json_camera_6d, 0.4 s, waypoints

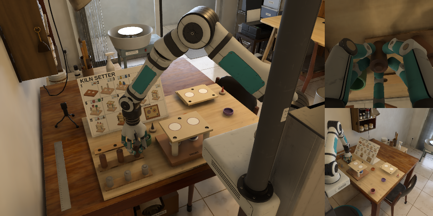R -116 178 1143, 3 82 57, -77 -34 54, 30, tips 0 -23 147, 22 -7 147, 13 19 147, -13 18 147, -22 -7 147. Base. Camera 860, -4 -82 -57
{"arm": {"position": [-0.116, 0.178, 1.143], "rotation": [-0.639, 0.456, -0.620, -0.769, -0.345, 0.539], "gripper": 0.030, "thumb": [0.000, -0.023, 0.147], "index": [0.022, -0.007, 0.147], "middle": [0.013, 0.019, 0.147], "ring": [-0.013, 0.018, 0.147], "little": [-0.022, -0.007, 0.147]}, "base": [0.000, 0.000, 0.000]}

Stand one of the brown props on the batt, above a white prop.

{"arm": {"position": [-0.116, 0.178, 1.143], "rotation": [-0.639, 0.456, -0.620, -0.769, -0.346, 0.538], "gripper": 0.008, "thumb": [0.000, -0.009, 0.140], "index": [0.003, -0.001, 0.137], "middle": [0.001, 0.002, 0.137], "ring": [-0.001, 0.002, 0.137], "little": [-0.003, -0.001, 0.137]}, "base": [0.000, 0.000, 0.000]}
